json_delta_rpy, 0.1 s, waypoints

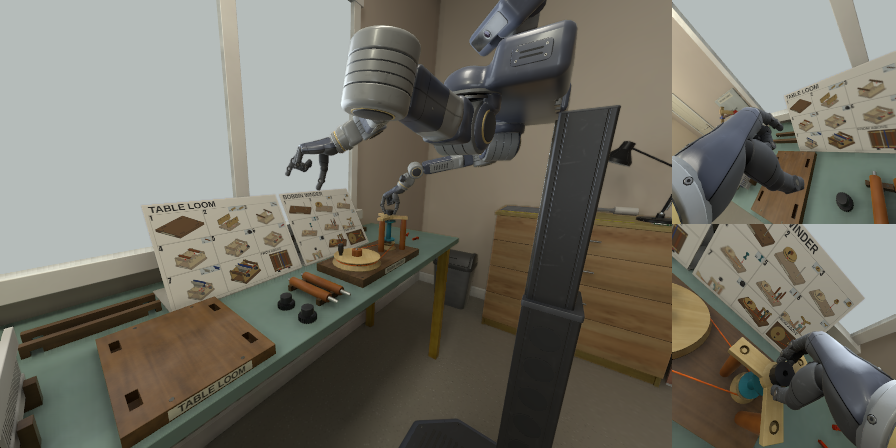R 536 -294 230, -1 0 -100, 99 16 -1, 32, tips 14 22 124, 23 68 126, 5 69 126, -9 40 58, -21 40 53. L 462 339 412, 39 13 -91, -76 -51 -40, 57, tips 15 2 124, 15 -96 125, 6 -44 74, -10 -40 66, -22 -39 60. Base. Camera -90 812 438, 65 -73 -21, -74 -67 0

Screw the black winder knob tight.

{"right": {"position": {"x": -0.9, "y": 0.0, "z": 0.3}, "rotation": {"roll": 0.0, "pitch": 0.1, "yaw": -19.5}, "grip": 0.19, "thumb": {"thumb_x": 2.2, "thumb_y": 15.4, "thumb_z": -2.8}, "index": {"index_x": -0.4, "index_y": -9.1, "index_z": -2.4}, "middle": {"middle_x": 0.0, "middle_y": -10.6, "middle_z": -3.5}, "ring": {"ring_x": 0.0, "ring_y": 1.1, "ring_z": -1.7}, "little": {"little_x": 0.1, "little_y": 1.1, "little_z": -1.8}}, "left": {"position": {"x": -1.1, "y": 0.4, "z": -0.2}, "rotation": {"roll": -0.2, "pitch": -0.2, "yaw": 0.0}, "thumb": {"thumb_x": 0.0, "thumb_y": 0.1, "thumb_z": 0.5}, "index": {"index_x": 0.0, "index_y": -0.2, "index_z": 0.0}, "middle": {"middle_x": 0.0, "middle_y": 0.0, "middle_z": -0.8}, "ring": {"ring_x": -0.2, "ring_y": 0.3, "ring_z": -0.1}, "little": {"little_x": 0.2, "little_y": 0.0, "little_z": 0.1}}, "base": {"forward": -0.3, "left": -0.4, "turn_left": 0.0}}
